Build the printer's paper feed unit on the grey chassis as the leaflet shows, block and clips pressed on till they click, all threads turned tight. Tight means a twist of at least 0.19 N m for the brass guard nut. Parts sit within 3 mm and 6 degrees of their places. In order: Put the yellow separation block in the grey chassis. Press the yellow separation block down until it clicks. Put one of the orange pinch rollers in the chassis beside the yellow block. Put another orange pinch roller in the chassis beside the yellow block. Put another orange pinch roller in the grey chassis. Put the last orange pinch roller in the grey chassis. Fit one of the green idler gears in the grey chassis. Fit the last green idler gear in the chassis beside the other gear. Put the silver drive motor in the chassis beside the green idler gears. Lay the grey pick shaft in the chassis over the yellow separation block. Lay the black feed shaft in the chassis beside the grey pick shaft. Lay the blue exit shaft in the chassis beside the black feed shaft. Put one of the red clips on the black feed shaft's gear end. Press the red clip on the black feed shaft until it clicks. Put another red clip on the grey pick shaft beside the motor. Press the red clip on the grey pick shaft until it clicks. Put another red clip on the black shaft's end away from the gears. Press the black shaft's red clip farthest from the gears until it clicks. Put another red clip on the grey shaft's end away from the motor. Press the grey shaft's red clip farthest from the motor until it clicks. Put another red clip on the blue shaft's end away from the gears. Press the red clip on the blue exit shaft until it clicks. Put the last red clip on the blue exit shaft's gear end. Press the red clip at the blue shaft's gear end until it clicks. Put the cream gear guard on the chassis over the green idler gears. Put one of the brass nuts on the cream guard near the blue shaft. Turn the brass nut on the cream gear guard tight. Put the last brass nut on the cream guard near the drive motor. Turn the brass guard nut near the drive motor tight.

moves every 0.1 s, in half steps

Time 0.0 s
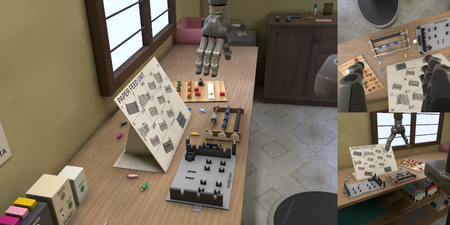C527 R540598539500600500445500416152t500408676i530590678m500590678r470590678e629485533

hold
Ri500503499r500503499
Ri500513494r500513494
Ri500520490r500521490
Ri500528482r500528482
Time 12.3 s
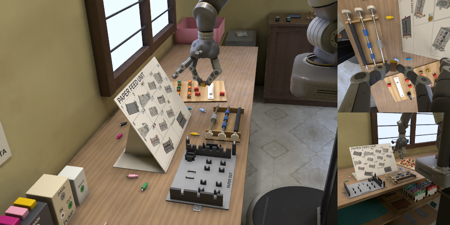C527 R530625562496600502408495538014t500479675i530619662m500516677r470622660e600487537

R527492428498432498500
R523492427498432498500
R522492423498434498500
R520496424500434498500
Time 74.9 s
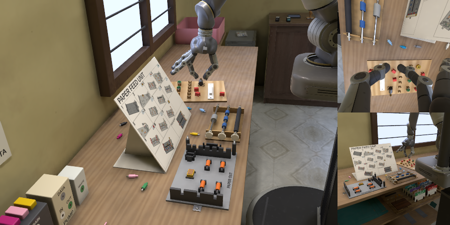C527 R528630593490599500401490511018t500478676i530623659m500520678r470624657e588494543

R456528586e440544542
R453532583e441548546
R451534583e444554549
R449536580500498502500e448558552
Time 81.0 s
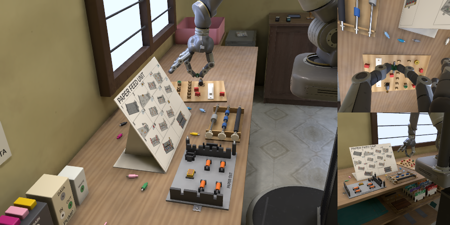C527 R526630598489599501401489508013t500482675i530620660m500518677r470616664e586495546

R550492383
R549494385498504498500
R547494387498506498500
R546496382499506496500
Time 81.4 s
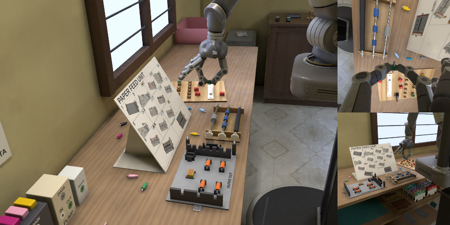C527 R538628569490600501401490513013t500482675i530620660m500518677r470616664e601487535

R542496382499504496500
R528500379498504498500e544488467
R516504377498506498500e529494463
R506506375498506498500e517500462
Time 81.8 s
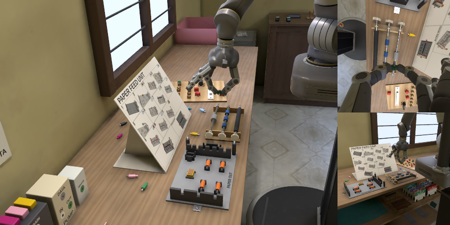C527 R544629542492600502402492517013t500482675i530620660m500518677r470616664e611484528

R500506376498506498500
R500508376498506498500
R498510376498506500500
R493520379498504500500
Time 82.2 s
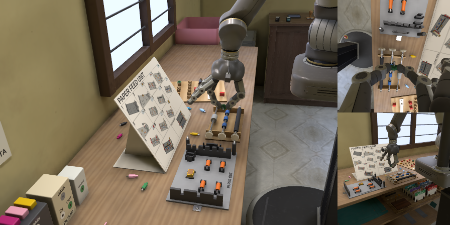C527 R543631514493600502403492522013t500482675i530620660m500518677r470616664e612485518

R484536387496504499500
R471560403
R462576420498498500500
R469570448e443552443
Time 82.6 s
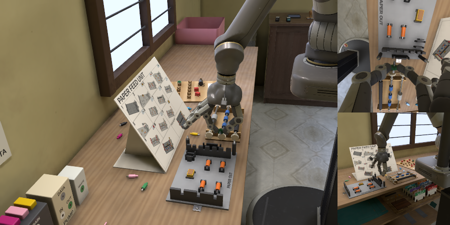C527 R537645493494600502403494522013t500482675i530620660m500518677r470616664e602495501

R481552472
R494526491
R498508502
R499500504498500500500
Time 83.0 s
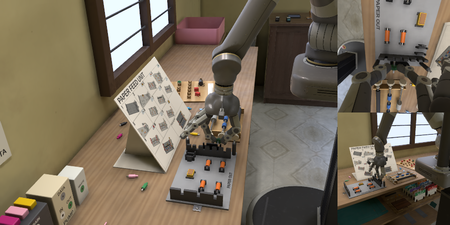C527 R536650491494600501403494522013t500482675i530620660m500518677r470616664e597500496

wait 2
R500500500
hold
R500504500
R500510500
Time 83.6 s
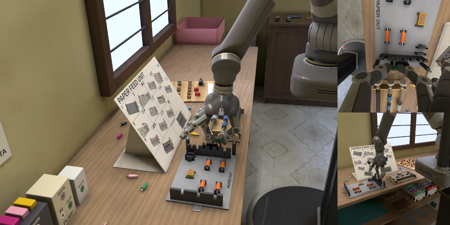C527 R536650491494600501403494522013t500482675i530620660m500518677r470616664e596500497

R500518500
R500524502
R500522502
R500516500
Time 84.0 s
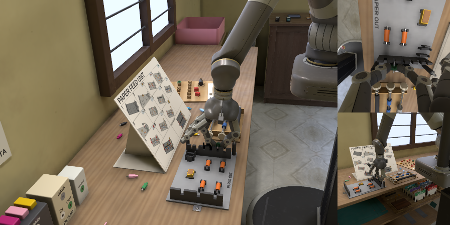C527 R535655491494600501403494522013t500482675i530620660m500518677r470616664e593502496

R500510500
hold
hold
hold
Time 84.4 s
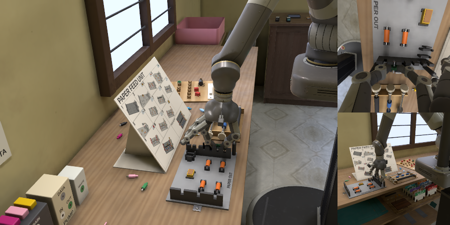C527 R535656491494600501403494522013t500482675i530620660m500518677r470616664e592503495

Rt500504499i500502498m500493498r500503498
Rt500499500i500499500m500499500r500499500
Rt500498500i500500501m500502500r500499500
Rt500497500m500503500
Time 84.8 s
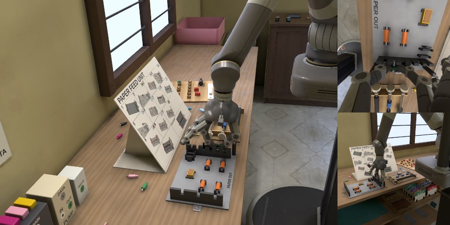C527 R535656491494600501403494522015t500480676i530621660m500519678r470615664e592503495

Rt500496500m500504500
hold
Rm500504500
R502502500t500496500
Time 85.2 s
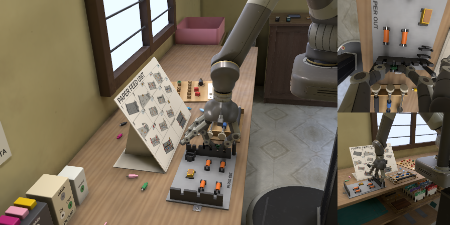C527 R535656491494600501403494522019t500479675i530620661m500521677r470615664e592503495

Rm500503500
Rt500496500m500503500
hold
Rt500495501
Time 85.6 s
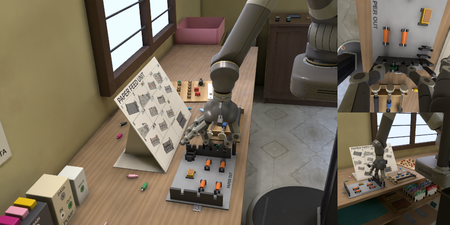C527 R535656491494600501403494523021t500478675i530620661m500523677r470615664e592503495

Rm500502501
Rt500495501
Rt500495501
hold
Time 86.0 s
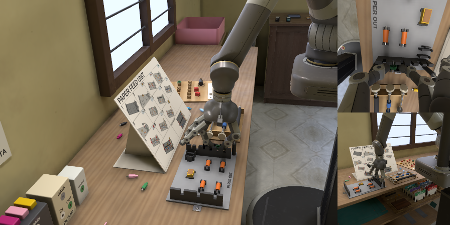C527 R535656491494600501403494523022t500478675i530620661m500523678r470615664e592503495

R504490501t500491502i500502498m500504501r500504497
R504472501t500490502i500503497m500505501r500505496
R513456519t500491502r500506496
R529448552502498502500t500499500i500503497m500500501
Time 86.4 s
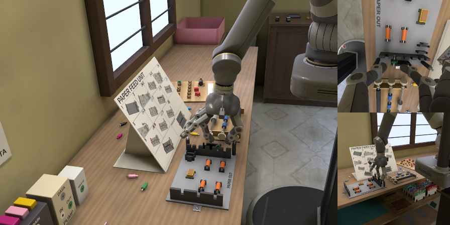C527 R537649494494600501403494522036t500469677i530623658m500528678r470621660e596500498

R537456586t500503500m500498500r500504497
R535476610500496500500t500504499r500503498
R523492622500496500500r500503498
R510496626
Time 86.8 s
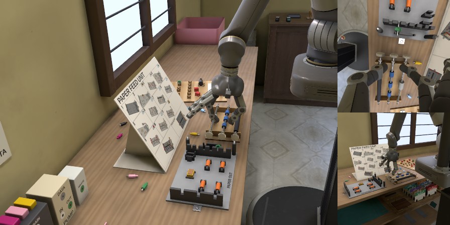C527 R544644519492600500402492520031t500472676i530624657m500526678r470625657e600491513

R504496627502496500500
R501496628e486494556
R501496628502498500500e486496554
R504496627502496500500e485498558
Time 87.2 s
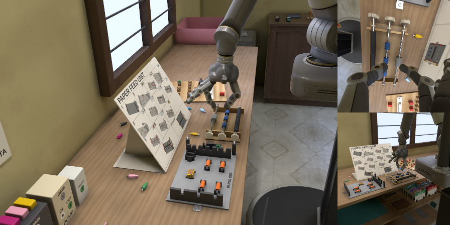C527 R544643544492600501402492517030t500472676i530624657m500526678r470624658e597489528

R497496628e483504560
R487498626502498500500e478510557
R478502624502498500500e468516555
R466502622502498502500e460522554
